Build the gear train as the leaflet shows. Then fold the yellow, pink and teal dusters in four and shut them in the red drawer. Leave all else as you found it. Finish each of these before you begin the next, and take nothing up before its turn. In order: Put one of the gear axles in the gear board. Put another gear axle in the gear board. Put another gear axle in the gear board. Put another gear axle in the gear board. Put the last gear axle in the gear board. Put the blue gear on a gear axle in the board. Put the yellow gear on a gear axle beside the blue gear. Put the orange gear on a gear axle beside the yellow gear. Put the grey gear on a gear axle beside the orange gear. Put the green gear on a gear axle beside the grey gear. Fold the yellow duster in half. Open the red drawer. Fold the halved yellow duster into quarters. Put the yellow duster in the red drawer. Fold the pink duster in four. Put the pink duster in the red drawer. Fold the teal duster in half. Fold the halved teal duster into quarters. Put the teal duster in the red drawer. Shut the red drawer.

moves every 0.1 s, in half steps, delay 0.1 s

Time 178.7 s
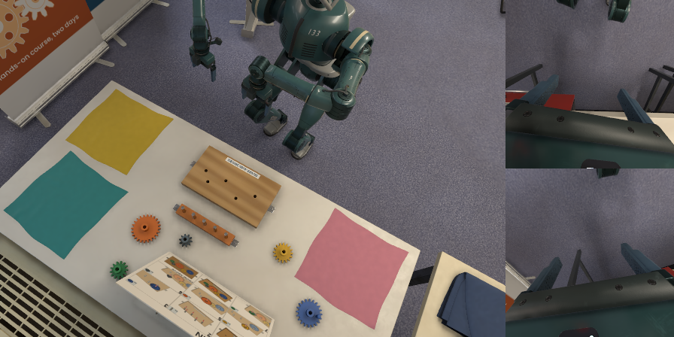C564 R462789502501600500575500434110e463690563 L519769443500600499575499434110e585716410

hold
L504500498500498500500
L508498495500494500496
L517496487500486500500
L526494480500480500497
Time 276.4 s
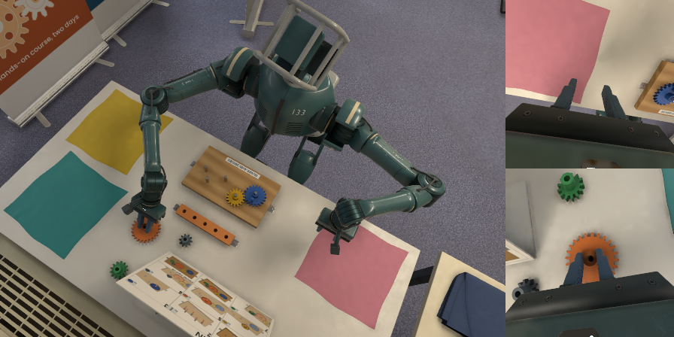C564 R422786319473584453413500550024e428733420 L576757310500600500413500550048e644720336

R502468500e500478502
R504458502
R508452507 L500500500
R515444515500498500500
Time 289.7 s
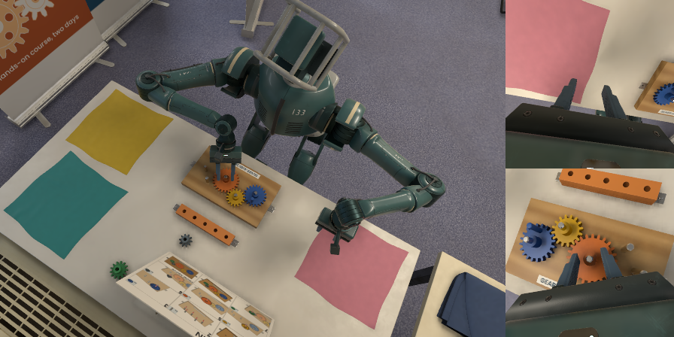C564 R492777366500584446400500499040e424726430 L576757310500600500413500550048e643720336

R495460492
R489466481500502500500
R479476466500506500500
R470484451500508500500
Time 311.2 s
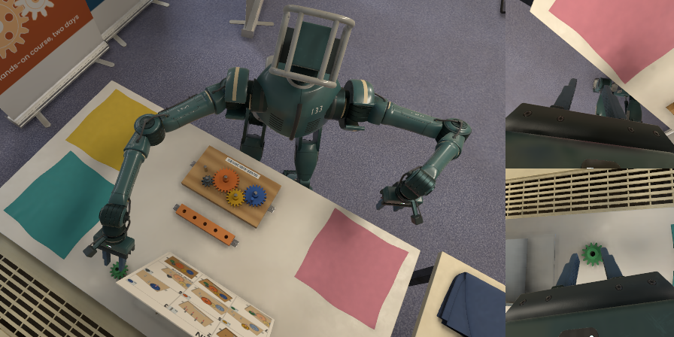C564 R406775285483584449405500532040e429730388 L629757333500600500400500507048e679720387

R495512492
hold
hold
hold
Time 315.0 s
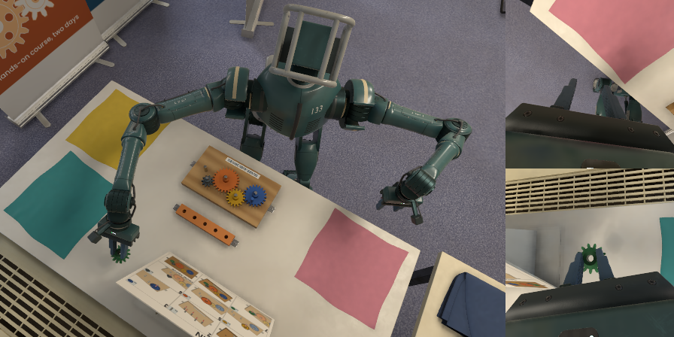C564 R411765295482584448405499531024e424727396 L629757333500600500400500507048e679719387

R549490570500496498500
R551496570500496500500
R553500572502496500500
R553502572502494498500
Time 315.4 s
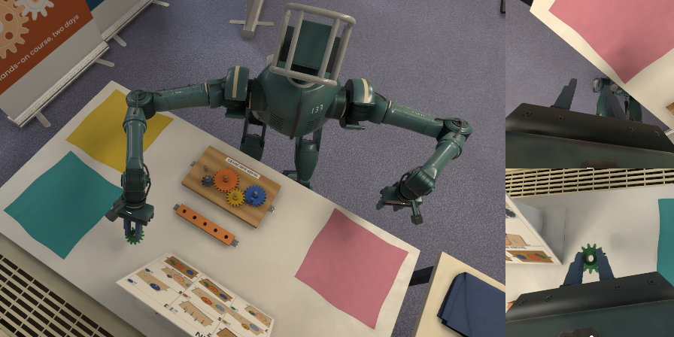C564 R422763310484584448404500529024e420727410 L629757333500600500400500507048e679719387

R553502570502494498500
R553502572500494500500
R553502572
R551502570502496498500e498514552
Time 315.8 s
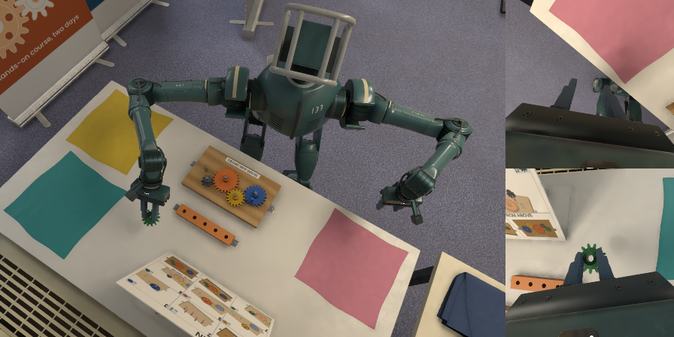C564 R432763325486584447403500525024e418728423 L629757333500600500400500507048e679719387

R545502562502496498500
R538502553502496500500
R527500536500496500500
R518502523
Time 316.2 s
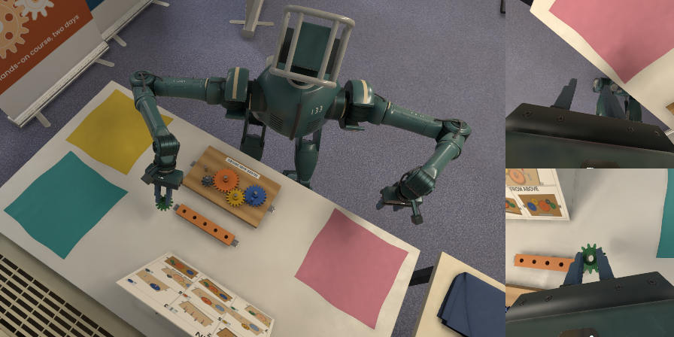C564 R441763337487584447403500523024e418730433 L629757333500600500400500507048e679720386

R509502511
hold
R500500500
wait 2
R502500496 B500500499
R507500492500498500500 B500499497
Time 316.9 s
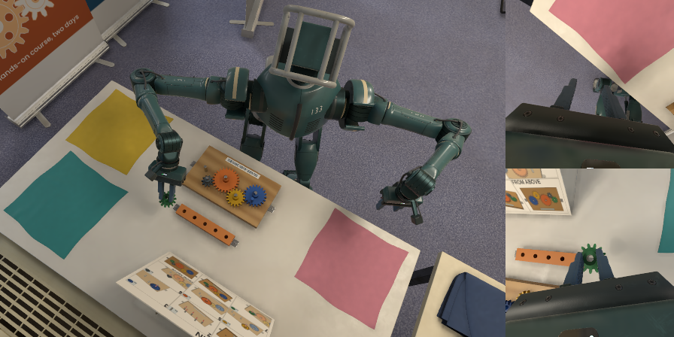C564 R443763339488584447402500522024e418730436 L629757333500600500400500507048e679720386

R513500491 B499497495
R517500487500498500500 B499496493
R521498484500496500500 B498495492
R524498478500496500500 B498495490
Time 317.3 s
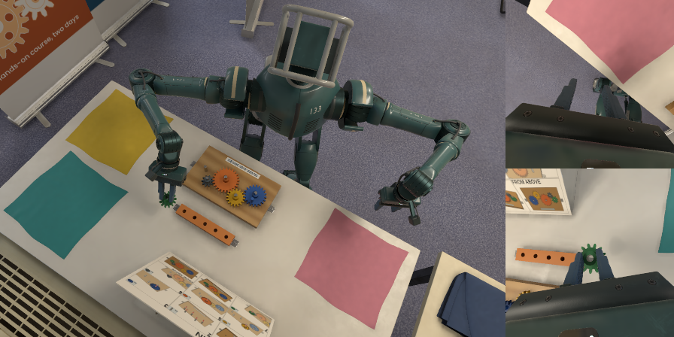C564 R443763339488584447403500522024e417730435 L627757333500600500400500508048e677720385

R530500474500494500500 B498494488
R534500473500494500500 B498493486
R537500469500494500500 B497492484
R541500467500494500500e502494454 B497491482
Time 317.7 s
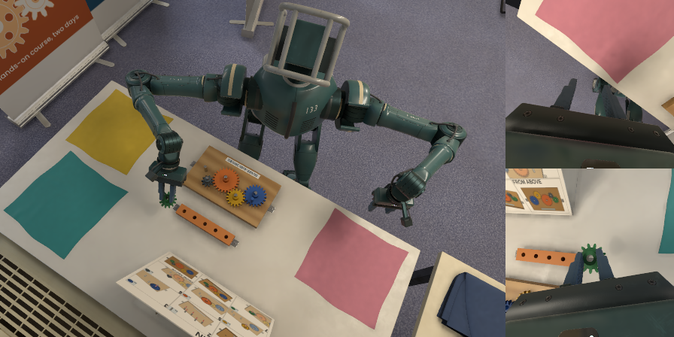C564 R443763339488584447402500522024e414729433 L621757331500600500401500511048e673720382

R543500465500492500500e504488452 B496491481
R547500462500492500500e504484448 B496490480
R549498460500492500500 B496489479
R554498456498492500500 B496489478
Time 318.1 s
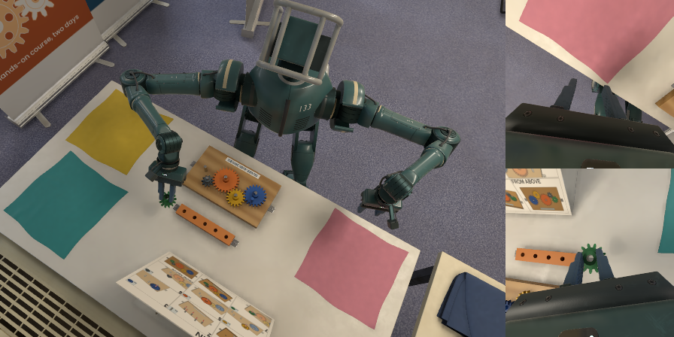C564 R443763339488584448402500522024e410727432 L611757330500600500401500517048e666720377

R556500454498490500500 B496488477
R558500454500490500500 B496488477
R558500454500490498500 B496488476
R558500452500490498500 B496488475
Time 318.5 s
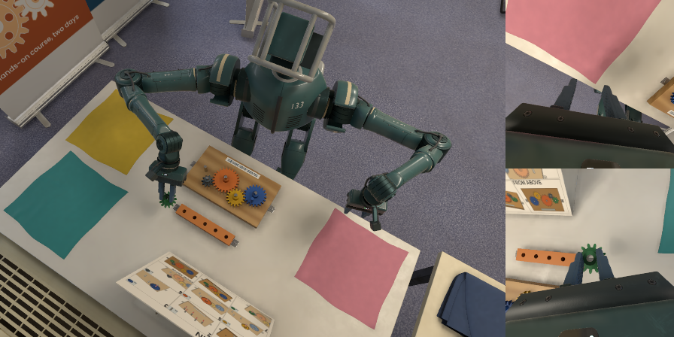C564 R443763339488584447402500522024e407725430 L599757328500600500403500523048e657720372

R560498453500490500500 B495487475
R558498452500490500500e521488435 B495487475
R558500454498490500500e523486440 B495487475
R558498452498490500500 B496488475
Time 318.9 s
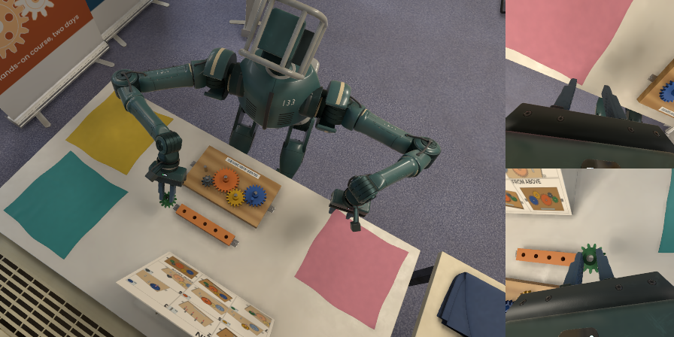C564 R443763339488585448403500522024e405724428 L586757327500600500405500530048e647720367

R558500454500490500500 B496488476
R556500454500490500500 B496488477
R554500456500492500500 B496488477
R551498458498492500500 B496489478
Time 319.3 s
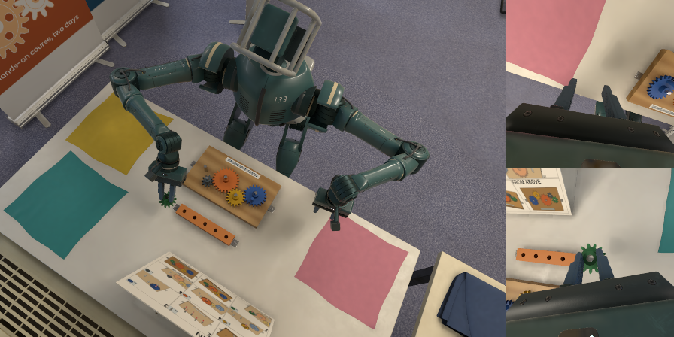C564 R443763339488584448403500522024e404722428 L573757328500600500407500537048e637720363

R551498460498492500500 B496489479
R547500464500492500500 B496490480
R543500465500492500500 B497491481
R541500467500492500500 B497492483
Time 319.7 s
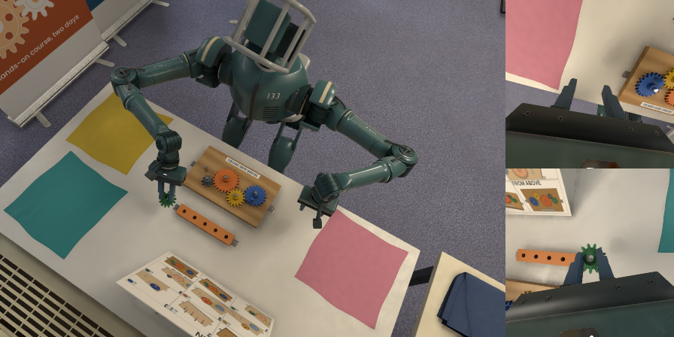C564 R443763340488584447403500523024e405722429 L562757329500600500410500543048e627720360

R537500469500494500500 B497492485
R532500474500494500500 B497493486
R528500478 B498493487
R526500480500496500500 B499494489
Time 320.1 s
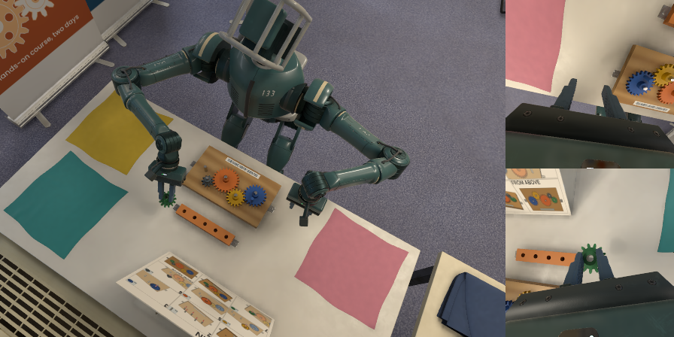C564 R443763340488584448403500523024e406722430 L554757330500600500412500547048e621720358

R519500483500496500500 B499496492
R515500487 B499497494
R511500491e507490492 B499498495
R506500494e504494494
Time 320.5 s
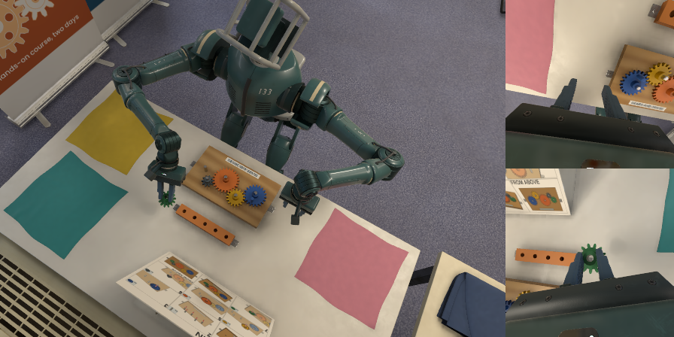C564 R443763340488584448403500523024e406722430 L549757331500600500413500549048e617720357

Re500498500
hold
hold
hold
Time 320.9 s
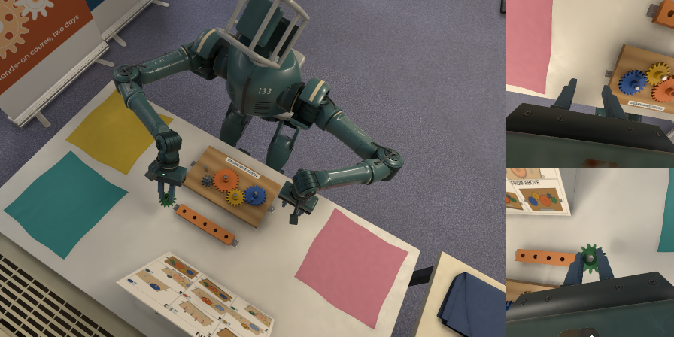C564 R443763340487584448403500523024e407721430 L548757331500600500413500550048e616720357

R506500506
R513500517500498500500
R524500530
R533500543500496500500
R544500556500496500500
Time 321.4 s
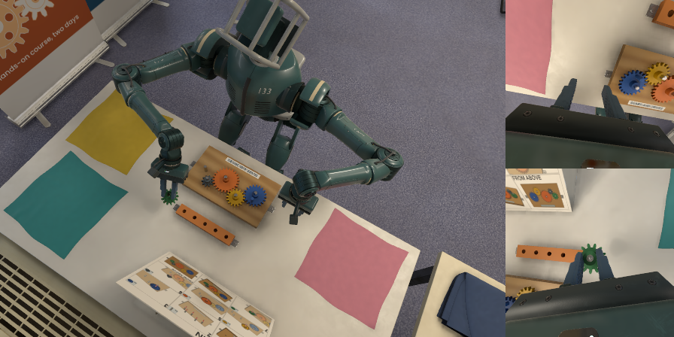C564 R445763343488584447403500522024e406721432 L548757331500600500413500550048e616720357

R549500564500496500500
R553500568500494500500
R555502568502494500500
R553502566502496500500e500486504
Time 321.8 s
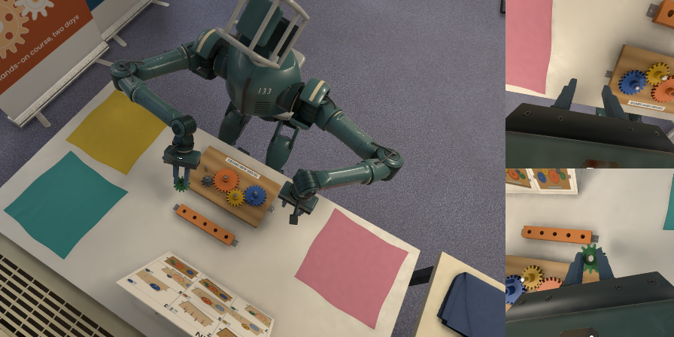C564 R455763356490584446402500519024e404720435 L548757331500600500413500550048e616720357

R549504562502496500500
R542508553500496500500
R535510543
R527514534
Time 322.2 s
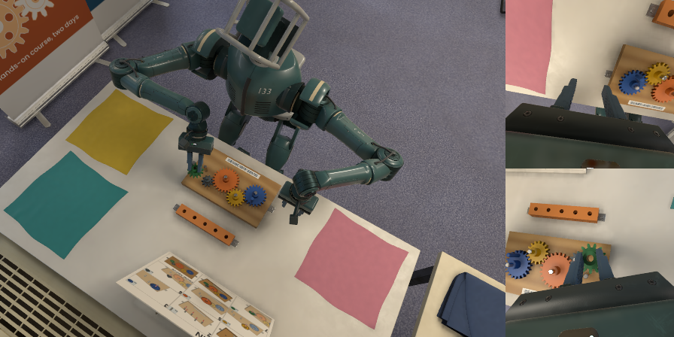C564 R465764369491584446401500516024e404719435 L548757331500600500413500550048e616720357

R522516526
R517516519
R513514515
R509512511
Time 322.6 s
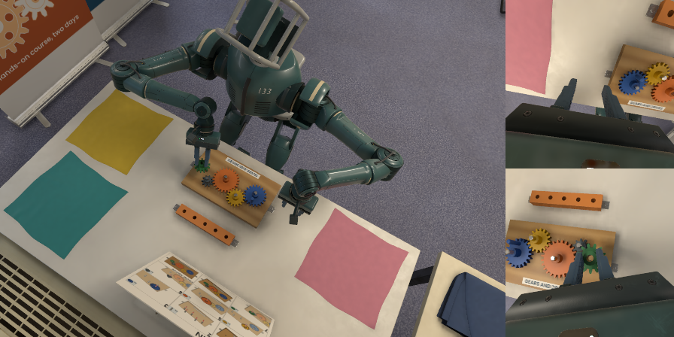C564 R470767375491584446401500516024e405720433 L548757331500600500413500550048e616720357

R506508506
hold
hold
hold
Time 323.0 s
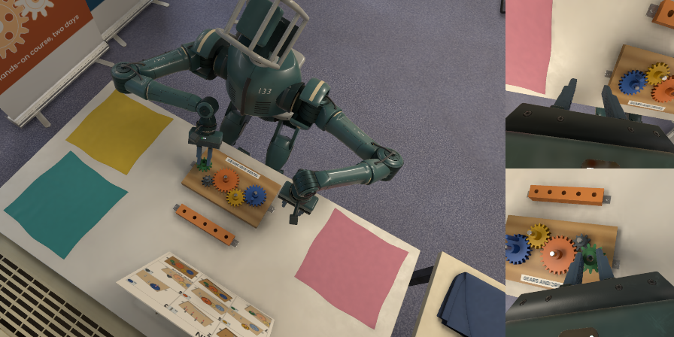C564 R471769377491584447401500516024e405720433 L548757331500600500413500550048e616720357

R502500500500498500500
R502502498500496500500
R502504498500494500500
R502506496500494500500
R502508498500494500500
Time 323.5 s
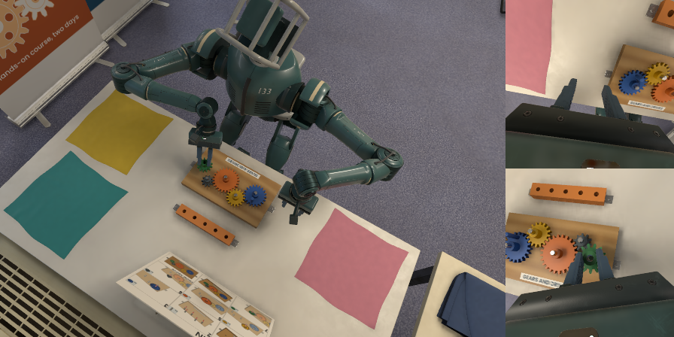C564 R472769377493584446401500513024e405721433 L548757331500600500413500550048e616720357

R502508498
R500508500
R500510500
R500512500
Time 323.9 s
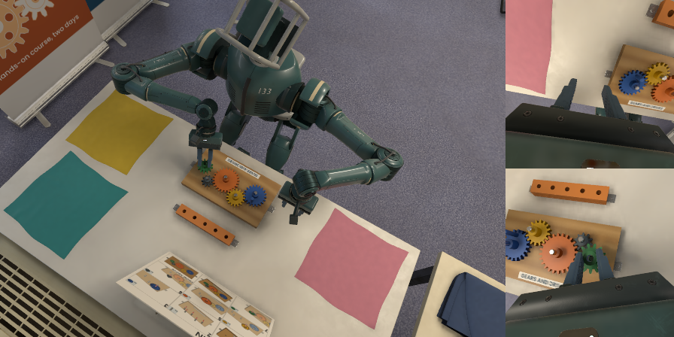C564 R472771376494584446401500510024e405722433 L548757331500600500413500550048e616720357

R500510500
R500506500
R500504500
hold
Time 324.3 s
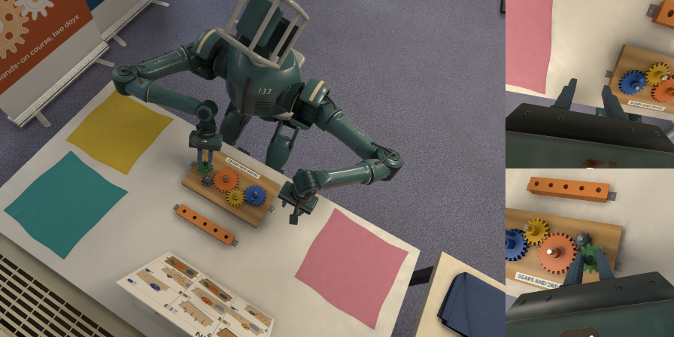C564 R472773376494584446401500510024e405723433 L548757331500600500413500550048e616720357

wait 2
R500502500
R500506500
R500510500
R500512500
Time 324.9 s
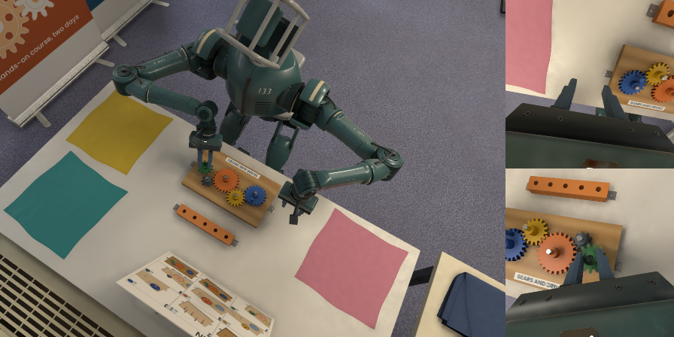C564 R472774376494584446401500511024e405724433 L548757331500600500413500550048e616720357

R500512500
R500512500
R500510500
R500508500
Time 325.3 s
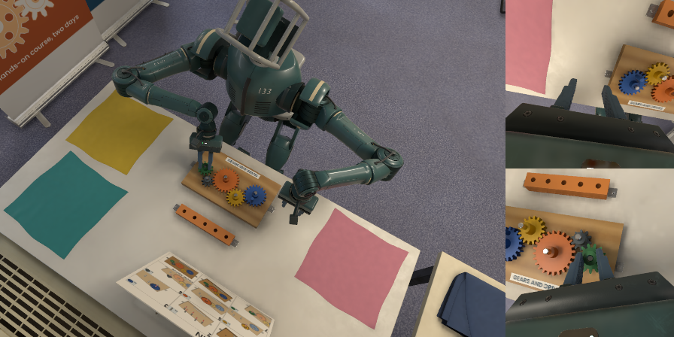C564 R472776376494584446401500510024e405725433 L548757331500600500413500550048e616720357

hold
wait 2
R500500500
R500502500
R500506500
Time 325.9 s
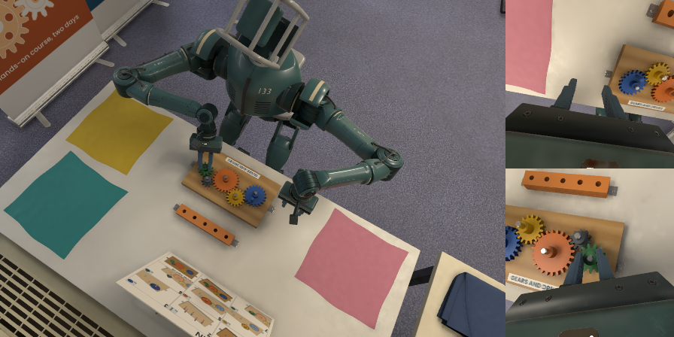C564 R472777376494584446401500510024e405726433 L548757331500600500413500550048e616720357

R500508500
R500508500e502498498
R500508500
R500508500
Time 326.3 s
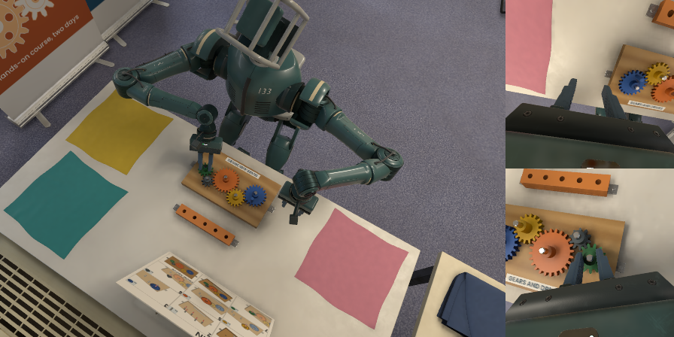C564 R472779376494584446401500510024e405727432 L548757331500600500413500550048e616720357

R500508500
R500506500
R500508500
hold
hold
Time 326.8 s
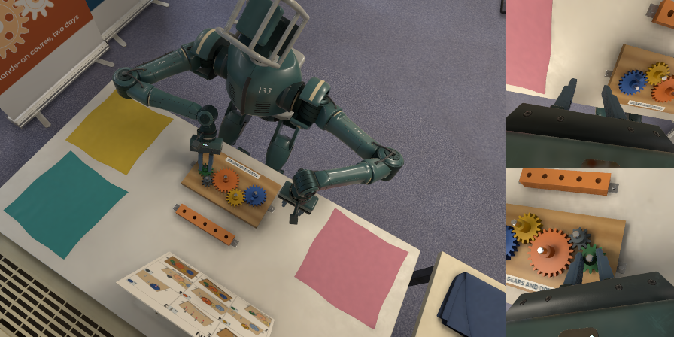C564 R472780376494584446401500510024e405727432 L548757331500600500413500550048e616719357

R500506500
R500504500
R500502500
R500500500
hold
hold
R500500500500500500514
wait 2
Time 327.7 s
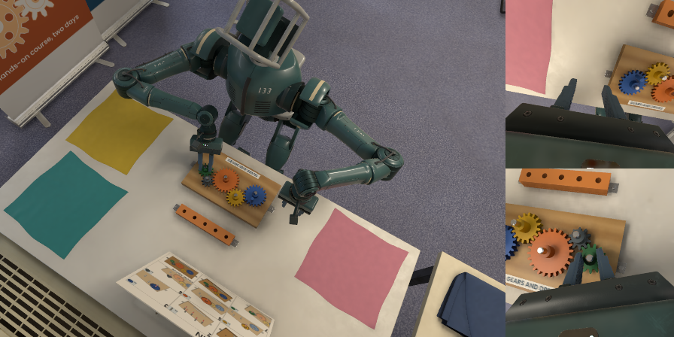C564 R472780376494584446401500510030e405727432 L548757331500600500413500550048e616719357

hold
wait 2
R500496500
R500490500
R500480500
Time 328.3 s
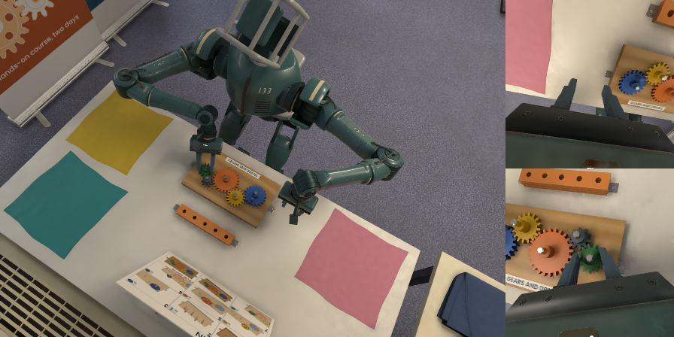C564 R472779376494584446401500510038e405727432 L548757331500600500413500550048e616719357

R500472500
R500466502
R498460502502500500500
R490460505504502498500
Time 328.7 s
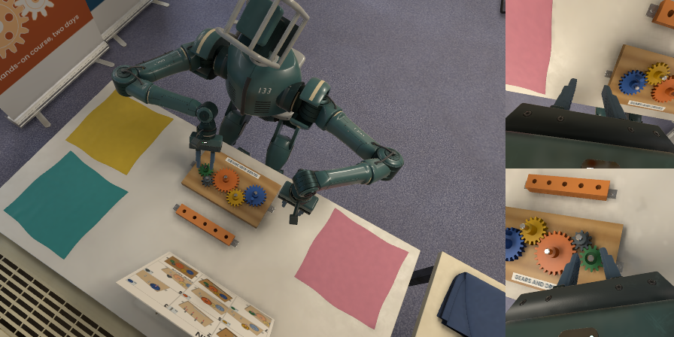C564 R472774376494584446401500511038e405724433 L548757331500600500413500550048e616719357

R477462508508508497504
R461468517512512497500e485474533
R446470522516516495505
R436472527520520496500
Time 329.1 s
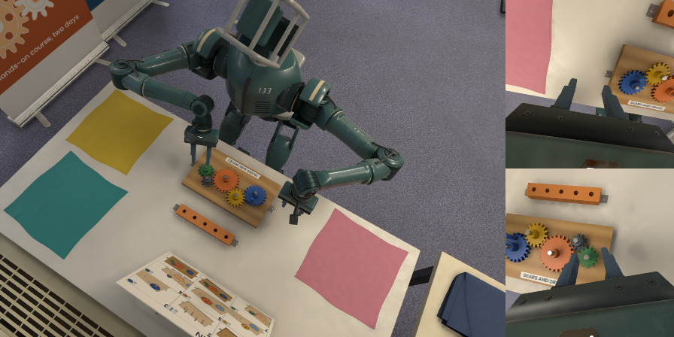C564 R467766378493587451401501515042e403719437 L548757331500600500413500550048e616720357

R429476531523522494500
R436480529520520496500
R446482524516518495503
R463488517512512497500
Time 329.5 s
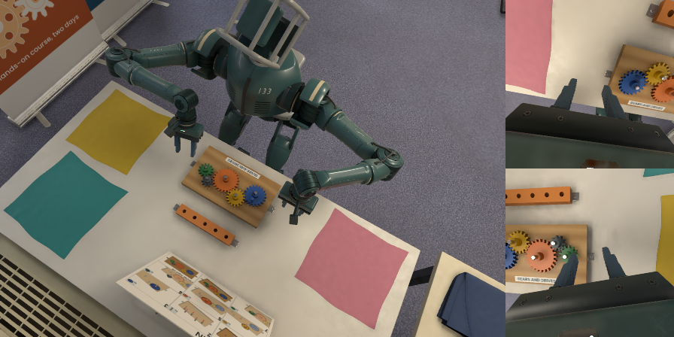C564 R454761384490593466405501530046e398717447 L548757331500600500413500550048e616720357

R475492510508508499500
hold
R496498502
hold
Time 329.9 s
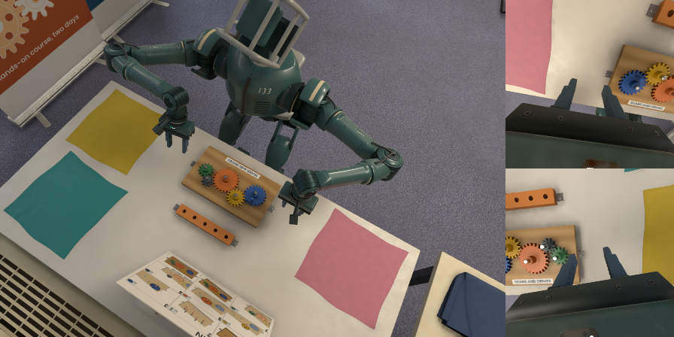C564 R448759386490596472407500536049e397716451 L548757331500600500413500550048e616720357

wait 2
B500498500
B499496500
B498492500
B498489500
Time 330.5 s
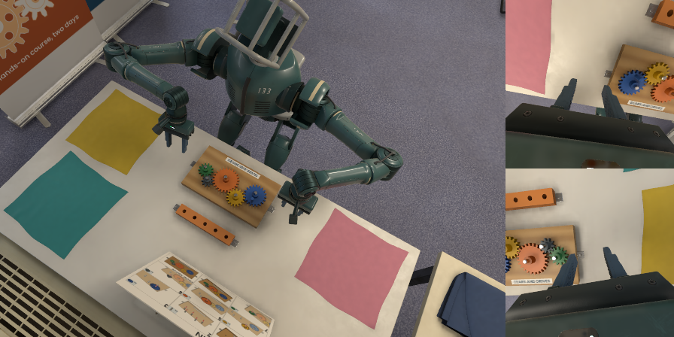C564 R447759387489596472407500536049e397716451 L548757331500600500413500550048e615720357

B497485500
B497482500
B496479500
B496476501
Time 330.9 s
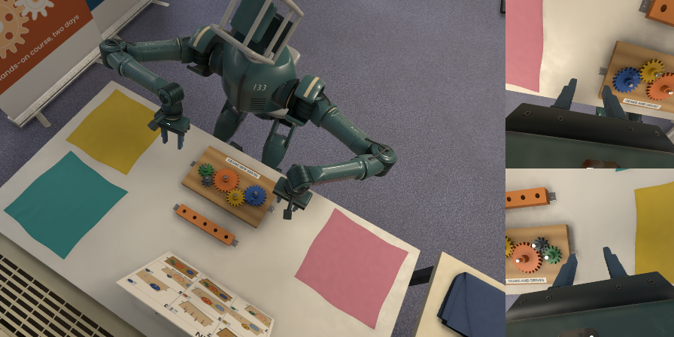C564 R443759391489595472407500536049e392716455 L543757335500600500413500550048e611720361

B495474501
B495472500
B494469500
B494467500
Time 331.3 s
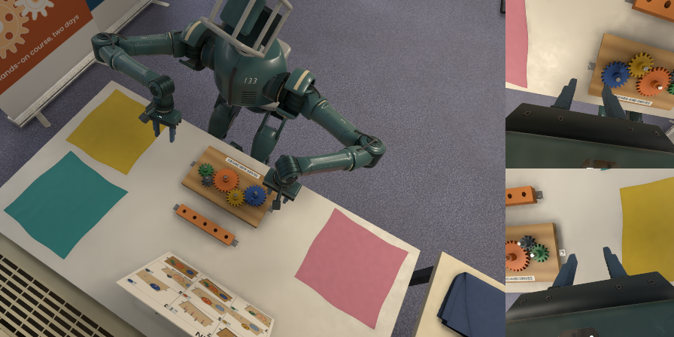C564 R434759398489595472407500536049e384716462 L535757342500600500413500550048e603720369

B493465500
B493464500
B493462501
B493461501
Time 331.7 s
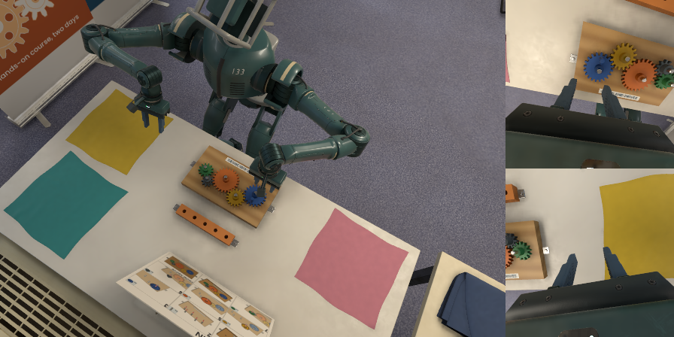C564 R423759408489595472407500536049e373716472 L524757352500600500413500550048e592720378

B492460500
B492459500
B492459500
B493460501
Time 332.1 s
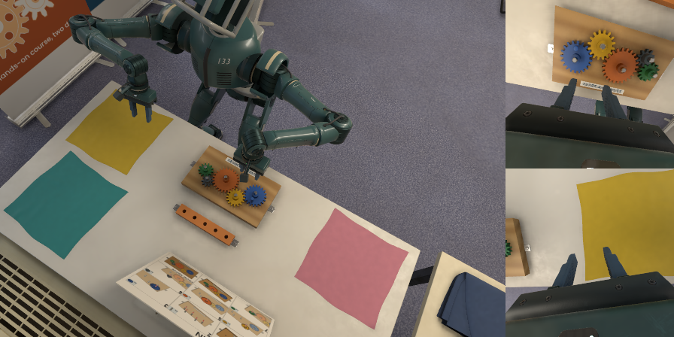C564 R410759419489595472407500536049e360716483 L511757364500600500413500550048e579720390

B493460501
B493461500
B492461500
B492462500
